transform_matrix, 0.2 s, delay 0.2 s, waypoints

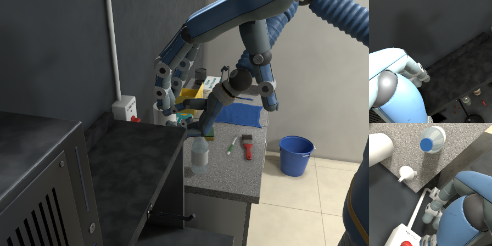R 842 -155 329, 97 18 -14, -14 -3 -99, 29, tips 27 48 198, 42 102 199, 11 102 199, -19 65 107. L 580 381 703, 0 0 -100, -100 0 0, 154, tips 26 17 196, 37 -167 198, 7 -168 200, -22 -169 194. Camera 499 954 970, 22 -84 -49, -97 -25 0
right matrix: 0.184 -0.137 0.973 0.842 -0.983 -0.027 0.182 -0.155 0.001 -0.990 -0.140 0.329; gripper: 0.029; thumb: 0.027 0.048 0.198; index: 0.042 0.102 0.199; middle: 0.011 0.102 0.199; ring: -0.019 0.065 0.107
left matrix: 0.000 -1.000 -0.002 0.580 -1.000 0.000 -0.002 0.381 0.002 0.002 -1.000 0.703; gripper: 0.154; thumb: 0.026 0.017 0.196; index: 0.037 -0.167 0.198; middle: 0.007 -0.168 0.200; ring: -0.022 -0.169 0.194

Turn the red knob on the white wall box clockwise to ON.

right matrix: 0.192 -0.140 0.971 0.857 -0.981 -0.042 0.188 -0.152 0.014 -0.989 -0.145 0.329; gripper: 0.028; index: 0.042 0.102 0.200
left matrix: 0.001 -1.000 -0.001 0.580 -1.000 -0.001 -0.001 0.381 0.001 0.001 -1.000 0.703
